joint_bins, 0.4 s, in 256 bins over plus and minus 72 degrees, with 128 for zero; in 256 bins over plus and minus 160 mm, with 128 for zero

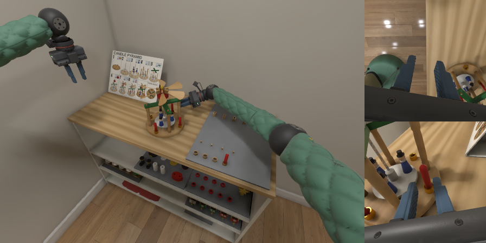R joints 69 6 -75 44 137 -69 90, 949 198 78, -27 89 -36, 96 29 0, 25. L joints 87 75 -74 100 92 -103 -92, 710 592 322, -1 -1 -100, 89 -46 0, 31. Torso joints 672. Base. Head 11 40. Camera 148 24 640, 75 15 -65, 19 -98 0

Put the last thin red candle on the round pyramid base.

128 139 130 142 125 127 133 59 123 123 128 140 139 135 150 73 127 128 128 128 128 128
